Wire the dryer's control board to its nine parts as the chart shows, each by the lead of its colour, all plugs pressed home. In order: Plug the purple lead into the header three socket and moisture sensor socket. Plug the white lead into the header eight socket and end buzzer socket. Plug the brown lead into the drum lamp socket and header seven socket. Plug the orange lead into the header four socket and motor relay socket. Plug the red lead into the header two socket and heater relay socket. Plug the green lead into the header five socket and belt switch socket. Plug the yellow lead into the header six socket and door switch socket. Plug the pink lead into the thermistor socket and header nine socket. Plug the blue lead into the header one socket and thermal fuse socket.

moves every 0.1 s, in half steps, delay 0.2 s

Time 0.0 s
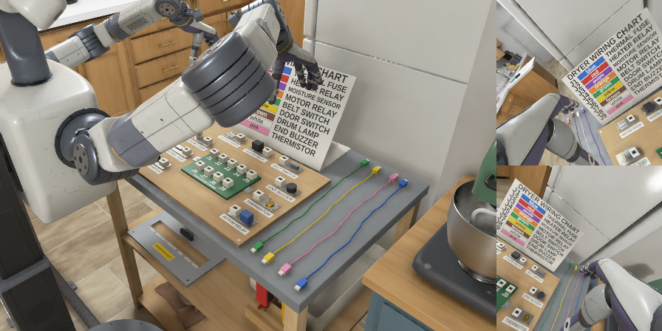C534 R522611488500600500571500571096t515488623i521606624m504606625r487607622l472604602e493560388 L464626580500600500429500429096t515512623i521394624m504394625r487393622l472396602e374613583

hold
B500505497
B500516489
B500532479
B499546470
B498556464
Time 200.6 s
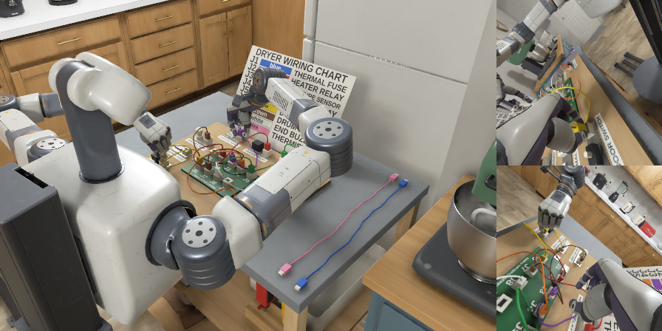C534 R490667534500600500429500570010t515529624i515565625m507544574r490540566l479539560e540622444 L430686533522597509427511568001t514464624i516440625m507455563r490457556l478458551e331639514

L503520503500510500500
L504520504500512500500
L504520504499506501500
hold
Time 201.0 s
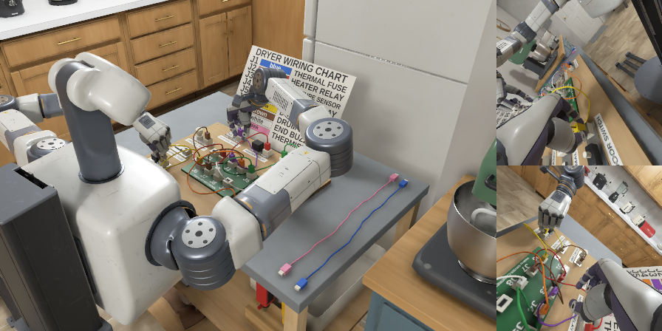C534 R491667534500600500429500570010t515529624i515565625m507544574r490540566l479539560e540622444 L430686533523597508428511568001t514464624i516440625m507455563r490457556l478458551e331639514

R501502504
hold
L504518502500500503500t504471487i505529486r500500501
L503512500504498507500t502485494i502516493m500500502r500501502l501502502
L504508499508498509500t501501499i500501499m500501508r500501505l501501505
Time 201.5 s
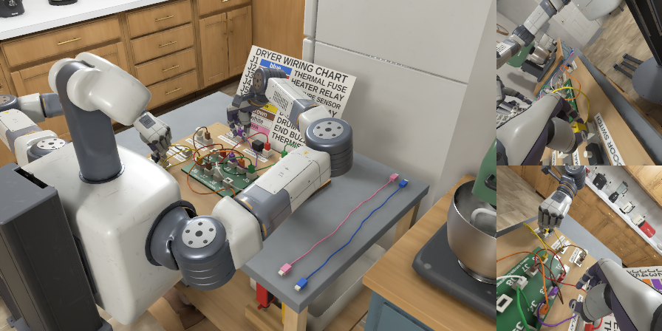C534 R490667534500600500429500570010t515529624i515565625m507544574r490540566l479539560e540622444 L430686533523597508429512570001t515464624i516440625m507455563r490457556l478458551e331639515

L504502499509496510500t501507500i499495500m500501506r500502505l501502505
L503498500508496509500t501507501i499495501m499500505r500501504
Lt501506501i499495501m499500504l500500502
L500498500t500502501i500498501m499500505r500500502l500500502
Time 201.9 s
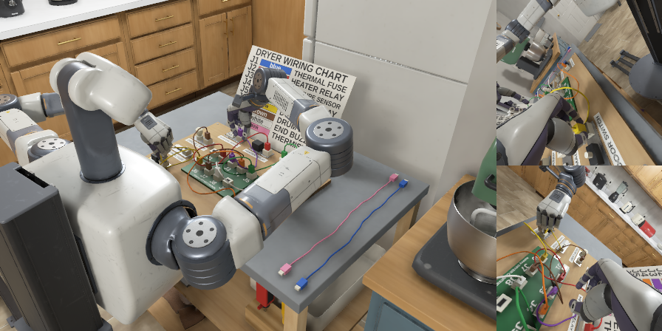C534 R491667534500600499429500570010t515529624i515565625m507544574r490540566l479539560e540622444 L430686533518598512428505569005t515467623i516439625m507457569r490458560l479460555e332639515

Lm500499506r500500502
Lt500499500i500501500m500499506r500500502l500500502
Lm500499505r500500502
Ll500500501
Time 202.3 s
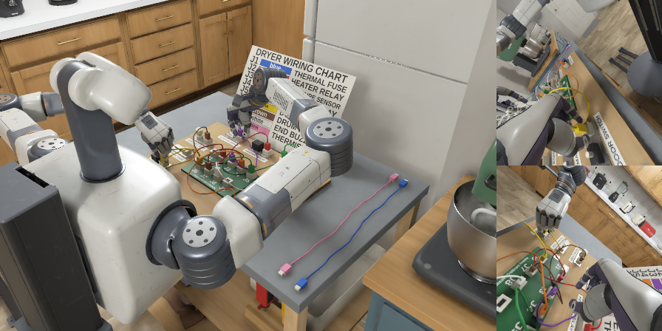C534 R491667534500600499429500570010t515529624i515565625m507544574r490540566l479539560e540622444 L430686533516598514427502568012t515472625i515434626m506457573r490459563l478460558e332639515

hold
R501500499 L500498500r500501501l501501501
R509500495501500499500 L499486499m500500501
R522500488504500496500 L497468494
R536500478506502495500 L496442490499502501500m499500500
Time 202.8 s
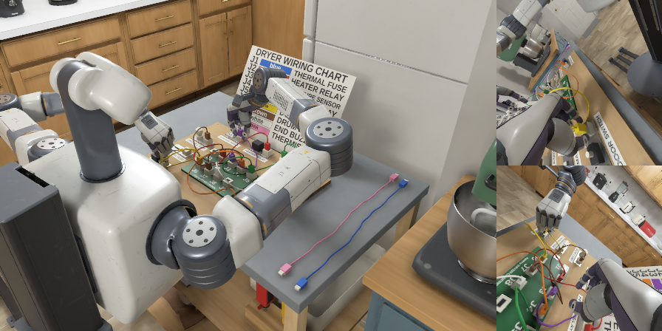C534 R491667534500600499429500570010t515529624i515565625m507544574r490540566l479539560e540622444 L430686533516598514427502568011t515472624i515435626m506456577r490459565l478461559e332639515

R552498468508502490500 L499420487497502503500m500500498
R567498458510502488500e544490441 L508404482494502505500
R577498454512500486500e547488430 L520404474491500511500m500500498e534478528
R582498450512502486500 L534414463488500514500m500500498e551474540
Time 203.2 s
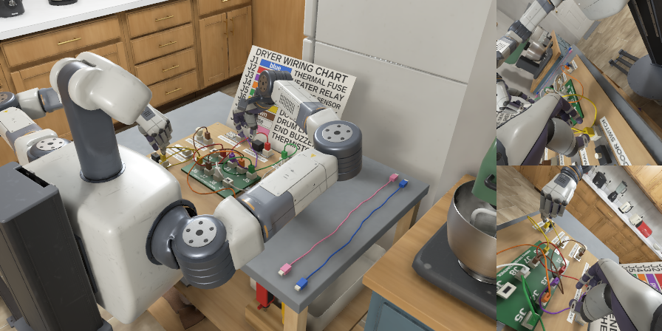C534 R497667531504600503429500571010t515529624i515565625m507544574r490540566l479539560e545622439 L429676532516598513427502569011t515471624i515435626m506456578r490460566l479461560e332638515

R582498450512502486500 L549434453487500515500e559470544
R583500448512502486500 L562462438484502515500
R583498451512500486500 L573484428484502518500
R583498451513502485500 L579500420484502518500
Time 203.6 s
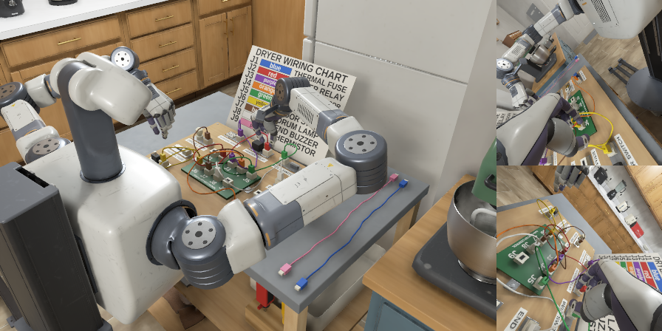C534 R512667522513599511430501572010t515529624i515565625m507544574r490540566l479539560e554620425 L435659525508599506427502569011t515471624i515435626m506456575r490460566l479461560e340633522

R582498450513502485500e528504421 L582506417482500516500
R582500450512502486500e523504422 L580508416484500515500
R580498451512500486500e519508423 L580508416484500515500
R580500451512502486500e516514423 L580508416484502515500e606482527
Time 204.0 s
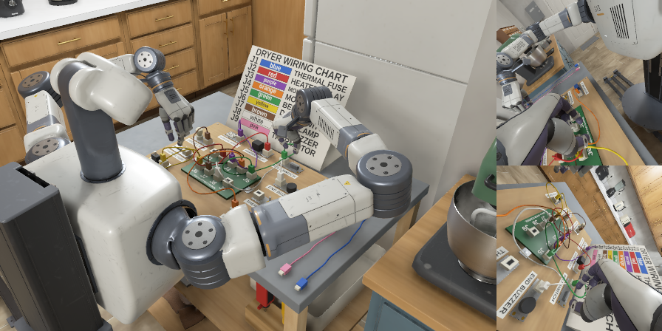C534 R529666512523595520431501573010t515529624i515565625m507544574r490540566l479539560e560621409 L449658510496600495428501569011t515471624i515435626m506456575r490460566l479461560e357630531

R582500450513502485500e513516423 L582510417482500516500e612484519
R582498450512502486500e509516424 L582508417484500515500e613486514
R582500450512502486500e506518424 L582510414484500515500e617494507
R583498451512502486500e503520427 L580508413484502515500e620496498
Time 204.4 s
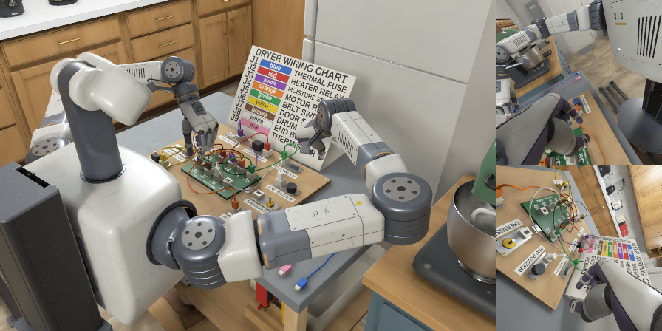C534 R545666503532591528432501573010t515529624i515565625m507544574r490540566l479539560e564623394 L464659493485598485428500570011t515471624i515435626m506456575r490460566l479461560e377627536

R581500453513502485500e499520431 L580510416484500515500e619500491
R581502458513502485500e498520439 L580510419484500515500e613504484
R576506468513502485500e498518450 L580510416484500515500e616508475
R573512488512500486500 L580510416484500515500e615510468
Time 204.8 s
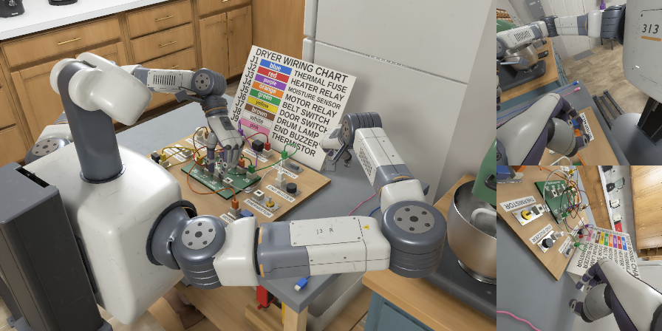C534 R561665494540585535433501574010t515529624i515565625m507544574r490540566l479539560e565627380 L479661476475593475429500570011t515471624i515435626m506456575r490460566l479461560e401625536

R569522507512500486500 L580510416484500515500e611514461
R567532531513502485500 L582510417484500515500e605518455
R562540547513502485500 L580512419484500515500e606522447
R558542558513502485500 L576516420485500513500e597528443
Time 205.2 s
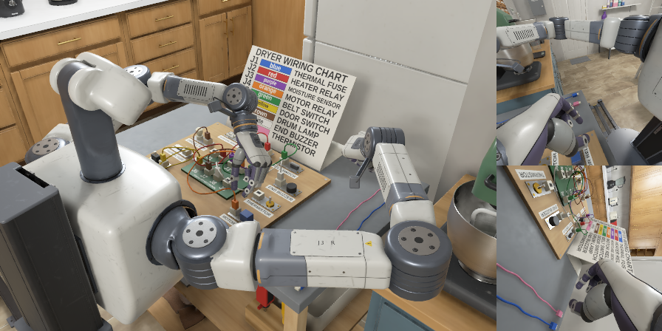C534 R576667491548577541434501575010t515529624i515565625m507544574r490540566l479539560e564631373 L495662459465587465429500570011t515471624i515435626m506456575r490460566l479461560e423627531

R558542561513502485500 L567526425487500512500e586532443
R558544561512502486500 L555540436491500508500e566534451
R555544558512502486500 L543558447494500505500e551538458
R553546555510502491500e500516533 L532574458e537542466
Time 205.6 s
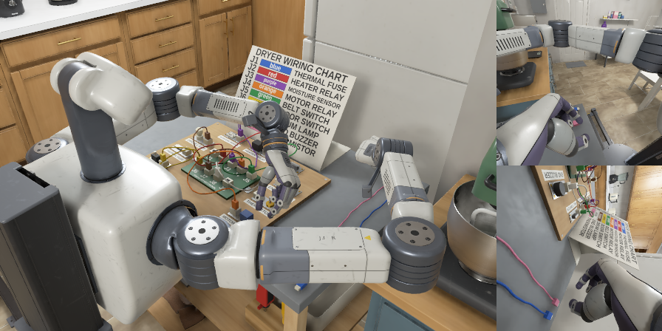C534 R588675501556569547435501576010t515529624i515565625m507544574r490540566l479539560e565635381 L509665443456579457430500571011t515471624i515435626m506456575r490460566l479461560e442632520

R546546550507500493500e496540555 L526580463e528548469
R542542543504500496500 L521580467e520564474
R531536534 L520566471e517562474
R522526521 L514550479e514542479
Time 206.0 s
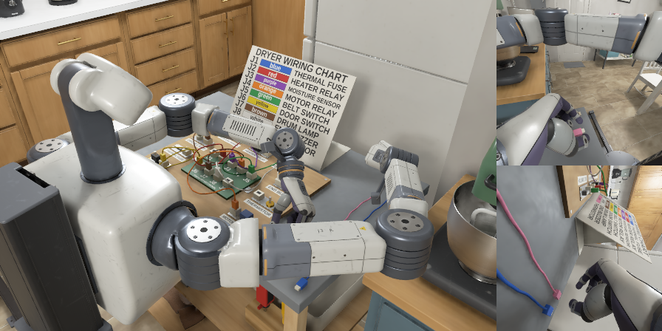C534 R599683512560561551435500576010t515529624i515565625m507544574r490540566l479539560e565640392 L516678434454576455430499571011t515471624i515435626m506456575r490460566l479461560e451641512

R511514512 L506530486
R504506504
L500504497
hold
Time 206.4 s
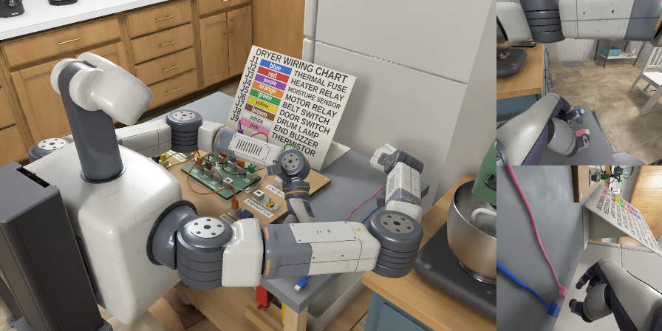C534 R604689517561561551435500576010t515529624i515565625m507544574r490540566l479539560e564647399 L519688429454576455430500571011t515471624i515435626m506456575r490460566l479461560e454649508

hold
L500500500
hold
R501502501 L501502501
R503506500500496500500 L501506501500498500500
R503512500500490500500 L503512503
R503518497500486500500 L503518506500496500500
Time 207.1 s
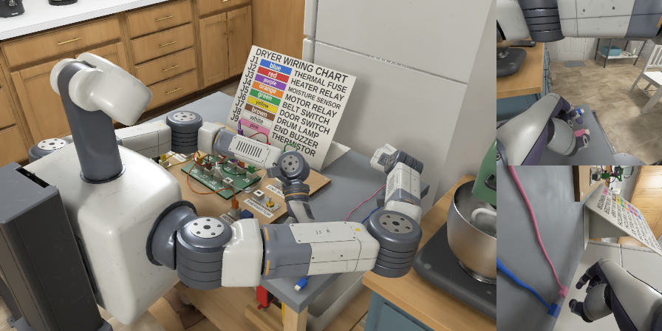C534 R604689517561560551435500576010t515529624i515565625m507544574r490540566l479539560e564647399 L519689429454577455430500571011t515471624i515435626m506456575r490460566l479461560e454650508

R503520497500486500500 L503520506
R503520497 L501520504
R501516499500496500500 L500516500
R500512500 L501512499
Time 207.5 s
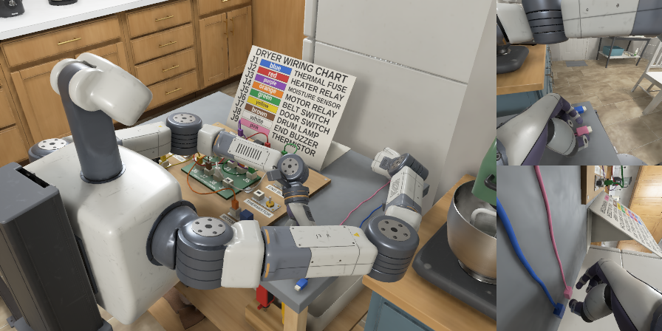C534 R604692517557561556430500571010t515529624i515565625m507544574r490540566l479539560e563652400 L520692430455577454428500570011t515471624i515435626m506456575r490460566l479461560e453651508

R500508500 L501508499
hold
hold
hold
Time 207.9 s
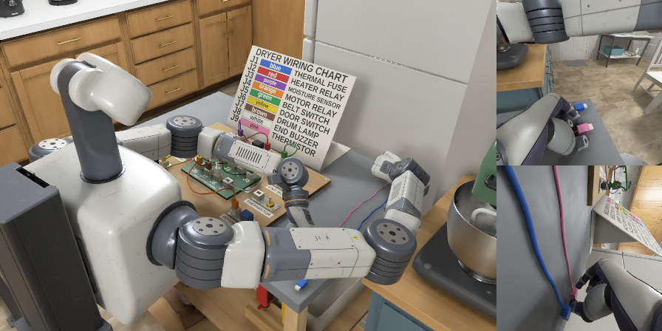C534 R605695517556561557429500570010t515529624i515565625m507544574r490540566l479539560e563654401 L520695430455577454428500570011t515471624i515435626m506456575r490460566l479461560e454653508

Rt500505500i500496500 Lt499495500i500506500
hold
Rt500505500 L499500501i501507500
Rt500505500i500496500 Lt500495500i501507500
Rt500502499i500498499 Lt500496499i501506498m500500499l500500499
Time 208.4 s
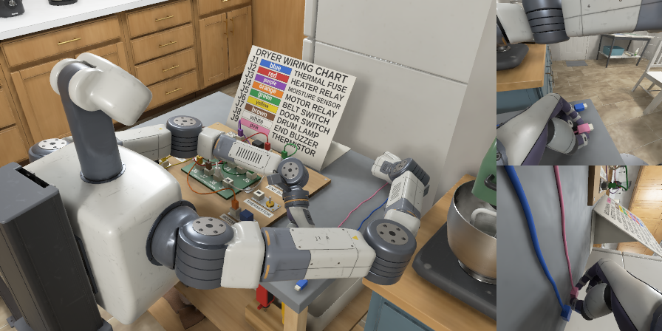C534 R605695516556561557429500570005t515533624i515562625m507544574r490540566l479539560e563654401 L520694430455577454428500570006t515468625i515439626m506456575r490460566l479461560e454653508

Rt501507498i501493498m500500498r500500498l500500498 Lt500491497i501510496m500500497r500500497l500500498
Rt501511496i502489496m500500497r500500497 Lt501488496i502512495l501500497
Rt502512496i502489496l501500497 Lt500492497i501508497m500500497r500500497
Rt501512496i502488496m500500497r500500497 Lt500494498i501505498m500500497r500500497l501499497
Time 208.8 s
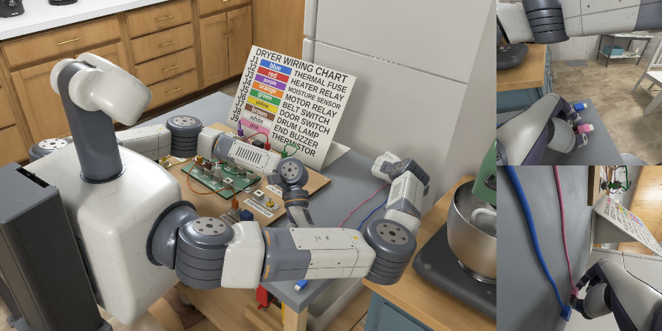C534 R605695517556561557429500570004t515534624i515561625m507544573r490540565l479539559e563654401 L520694430455577454428500570004t515468625i516441626m506456573r490460565l479461559e453653508

Rm500500497r500500497l501501498 Lm500500497r500500497
Rm500500497l500500498 Lm500500497l500500498
Rm500500497r500500497l500500498 Lm500500497r500499498l500499498
hold
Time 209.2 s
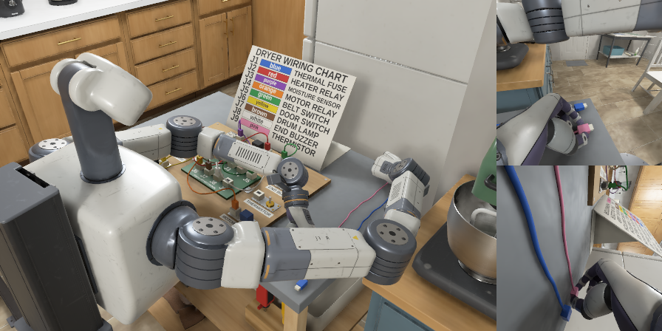C534 R605695517556561557429500570003t515535624i516561625m507544570r490540561l479540556e563654401 L520695430455577454428500570005t515468624i516441625m506456570r490460561l479460555e453653508

Rm500500497r500500497l500501498
hold
Rm500500497r499501498l500501498
hold
Rm500501497l500501498
Rr500501499 L500498500
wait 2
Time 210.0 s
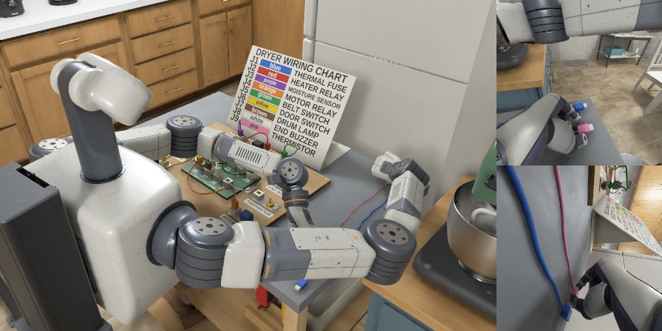C534 R605695517556561557429500570003t515535624i516561625m507545563r490541557l478541552e563654401 L520695430455577454428500570005t515468624i516441625m506456567r490459559l479459554e453653508

Rr500502499
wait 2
R500494500 L501492501
R497482497 L503478503
R490460492499500501500 L502456509502500496500e500468508
R484440485496500504500 L498434515505500493500t502494499m500500499r500499499e492450518
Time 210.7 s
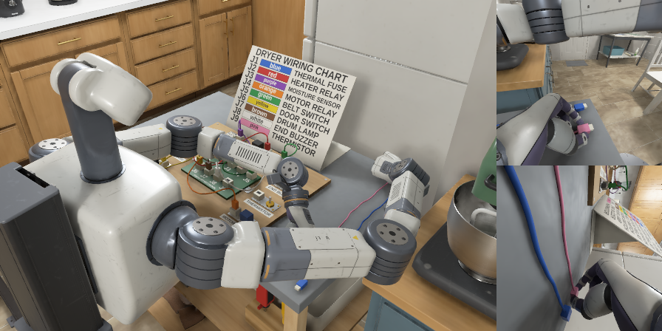C534 R605694517556561557429500570003t515535624i516561625m507545562r490543556l478542551e563654401 L520694430455577454428500570005t515468624i516441625m506456567r490459559l479459554e453653508

R471428475490500509500 L487418528512500489500e482430530
R458426466482500516500e509438468 L477414540518500484500
R444430456476500524500e508434471 L467414549522500477500t501493498
R436430450472500528500 L459414556527500473500t500492498i501507498m500500499
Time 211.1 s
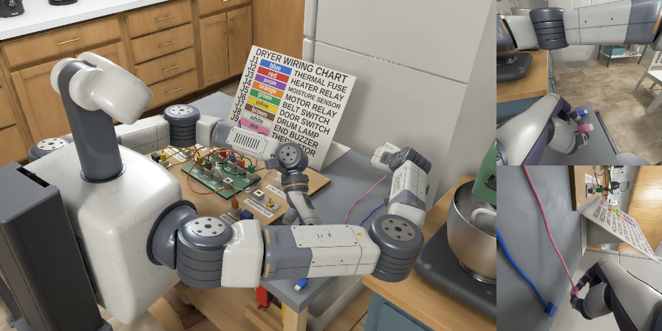C534 R602685514554564555429500570003t515535624i516561625m507545562r490543556l478542551e564647397 L520683433458580457428500570005t516468624i516441625m506456567r490458559l479459553e452644511

R429438446469500531500 L453422559530500473500t500490497i501509497m500500498r499499499l500499499
R430436447469500531500 L455420560530500473500t500490497i501510497m500500497r499499498l500499498
R430436447469500531500 L453434564530500473500t501488496i502512496
R430438447469500531500e497456494 L450450567528502472500t501487496i502513496r500499498
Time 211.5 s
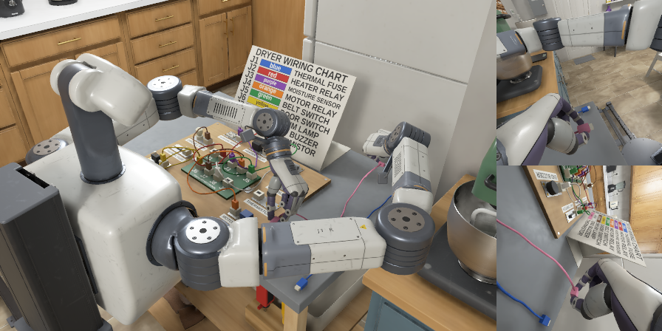C534 R589672504542580543429500570003t515535624i516561625m507545562r490543556l478542551e565635391 L513667444473592471428501569004t516467624i516441625m506456566r490458559l479459553e441627520

R427444453469500531500e496458498 L447470576530502470500l500500499
R422454463469500531500 L443486582530500470500m500499499
R413472479469500531500 L442500588530500473500e395480534
R404488493467500533500 L442506591530500473500e387486530
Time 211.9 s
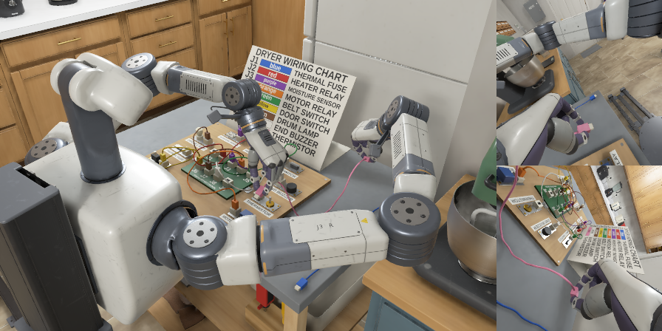C534 R575661493524594525429500570003t515535624i516561625m507545562r490543556l478542551e565627389 L504657458492599490428501570004t516467624i516441626m506456563r490457556l478458551e425616527

R398502504467500533500 L442508591530500473500
R396510511469498531500 L439508588531500472500
R396512514469500531500 L441506589531500472500
R393514514469500531500e491498552 L441506589531502472500
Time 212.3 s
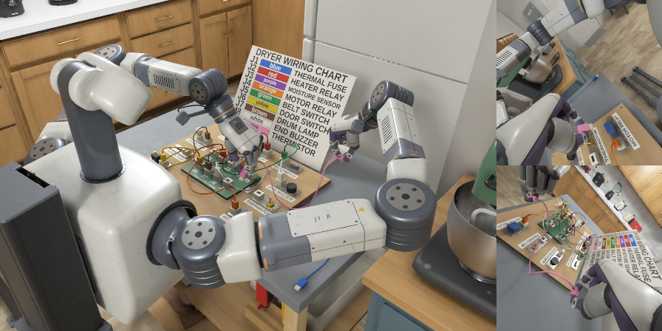C534 R556658490504600504429500571003t515535624i516561625m507545562r490543556l478542551e564624394 L494657476512599510428501570004t516467624i516441626m506455563r490457556l478458551e404614533

R395516512469500531500 L441508589530502473500
R395516512469500531500t503512497 L441510589530500473500e374534490
R395516512469500531500 L442510591530500470500e375538479
R396516514470500530500 L444508590530500470500
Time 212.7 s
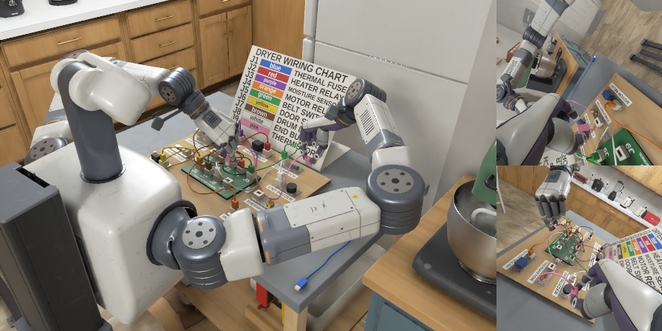C534 R535660491484597484429500570003t515535624i516561625m507545562r490543556l478542551e562624404 L483658494530591530429501570004t516467624i516441626m506455563r490457556l478458551e380619535

R403524510473500527500 L445508585530500473500t501491497i502510496
R416536509476502524500 L448508580527500476500t500495498i501506498
R443552506484502518500t501512496i502489497e493532528 L461508561521500481500m500501501r500501501l501500501
R466568504490500512500e495532518 L473506544515500487500m500501502r500501502
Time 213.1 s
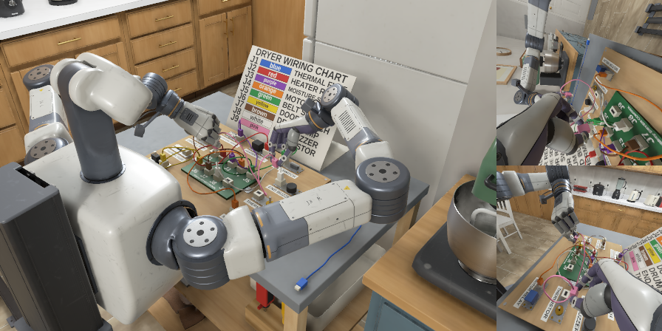C534 R514663493466587465429500570003t516535624i516561625m507545562r490543556l478542551e560627414 L472659512547575546429501570004t516467624i516441626m506455563r490457556l478458551e356627530

R486568502 L486502523t501494499m500501503l501501502
R496562498499500501500 L495502510503498497500
R500544500
R501528499
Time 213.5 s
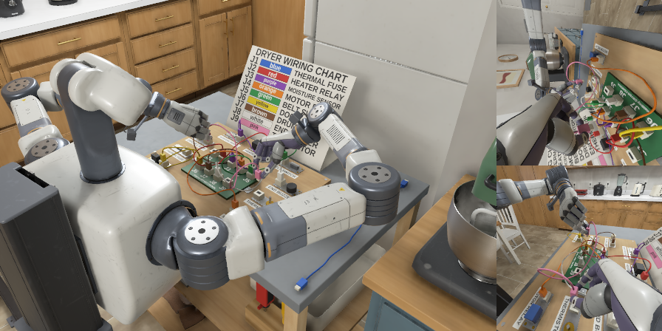C534 R505675494458580458429500570003t516535624i516561625m507545562r490543556l478542551e559634419 L466660522554565554429500571005t516468624i516441625m507456564r490458558l479459552e344632524

R500514500
hold
hold
hold
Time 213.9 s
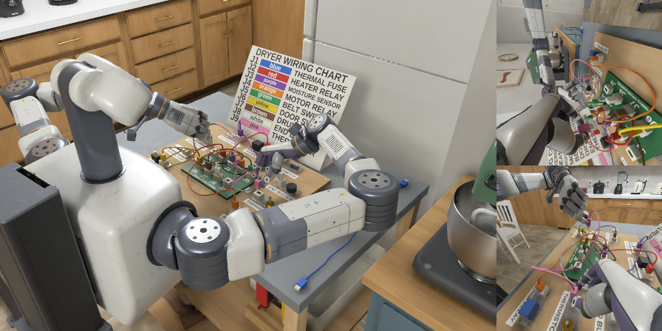C534 R505681494458580458429500571003t516535624i516561625m507545562r490543556l478542551e559637419 L466660522554564555429500570005t516468624i516441625m507456566r490458558l479459553e344632524

R503502500501502501500
R506506497501504504500
R506510497
R501510499t500511496i501488496
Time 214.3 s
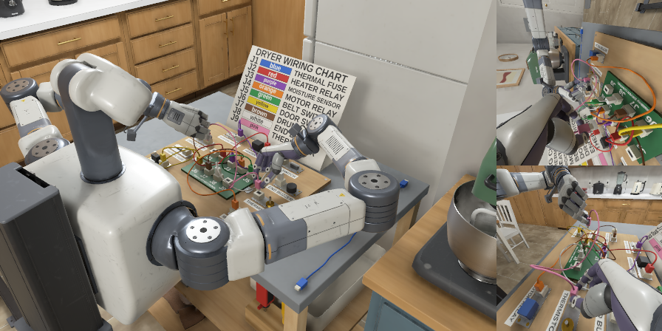C534 R506682494457580459430500571003t516535624i516561625m507545562r490543556l478542551e559637419 L466660522554564554429500570005t516468624i516441625m507456566r490458558l479459553e344632524

R500508500
R499506499503500497500
R497504497513500491500
R496500496525500480500
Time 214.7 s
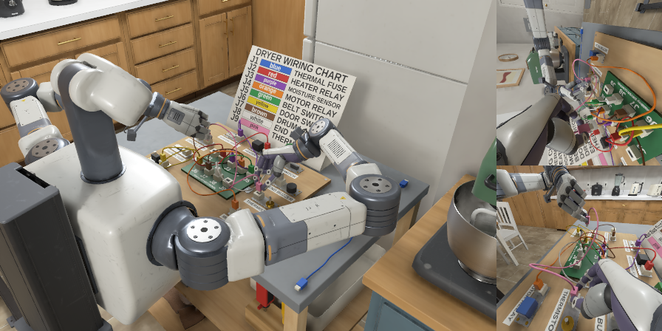C534 R506683493456580459430499572003t515535624i515561625m507545562r490543556l478542551e559639418 L466660522554564554429500570005t516468624i516441625m507456566r490458558l479459553e344632524

R496498496530500473500e511470468
R496498496531500469500
R496498496531500469500
R496498496530500473500
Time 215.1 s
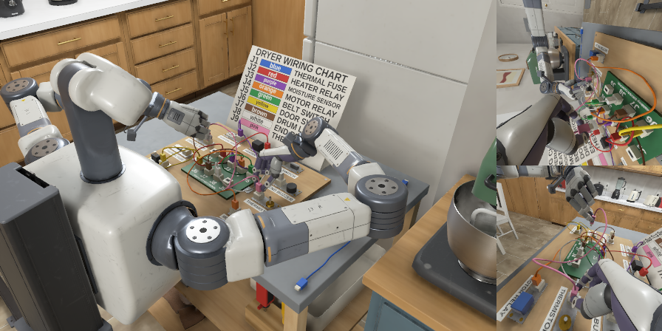C534 R506684493468590472430497571003t516535624i515561625m507545562r490543556l478542551e561636413 L467660522554564554429500570005t516468624i516441625m507456566r490458558l479459553e344632524

R497498497519500482500
R500500500509500492500
hold
hold
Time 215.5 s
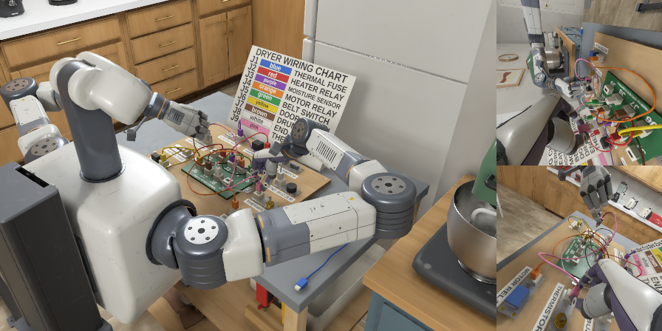C534 R506683493483598488430496571003t516535624i515561625m507545562r490543556l478542551e562631408 L466660522554564554429500570005t516468624i516441625m507456566r490458558l479459553e344632524

hold
hold
hold
hold
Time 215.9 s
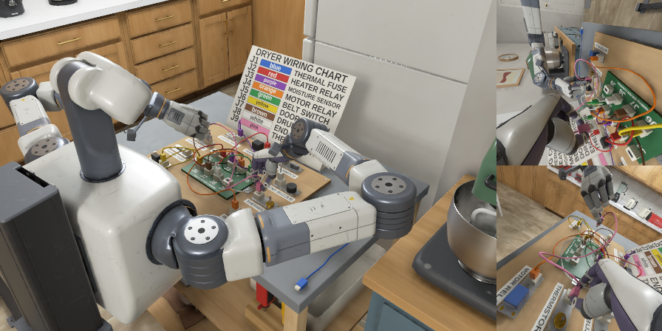C534 R506683493483598488429496571003t516535624i515561625m507545562r490543556l478542551e562631408 L466660522554564554429500570005t516468624i516441625m507456566r490458558l479459553e344632524

hold
hold
hold
hold
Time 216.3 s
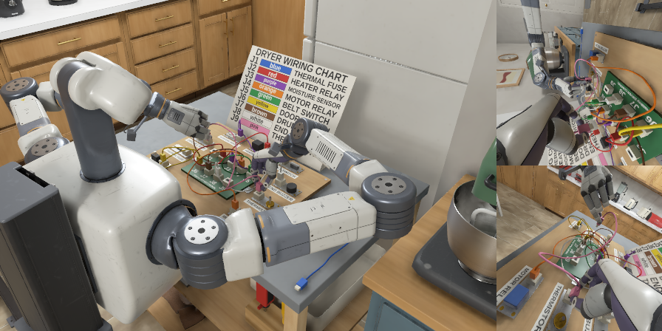C534 R506683493483598488429496571003t516535624i515561625m507545562r490543556l478542551e562631408 L466660522554564555429500570005t516468624i516441625m507456566r490458558l479459553e344632524

R499500499503500492500t500515495i503484494
R497502497508498485500t500516494i503483493e497476500
R499504496508498485500i503482493
R499506496t501516494i503483494
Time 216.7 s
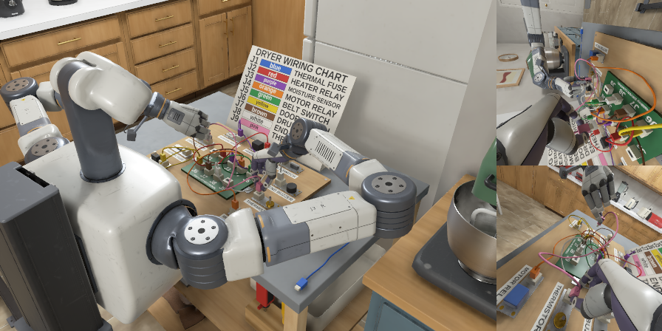C534 R506684493486598489429498571003t515535624i516561625m507545562r490543556l478542551e562631408 L467660522554564554429500570005t516468624i516441625m507456566r490458558l479459553e344632524

R500506500503500497500
R499508501
R500508500 L500500500
R501510499
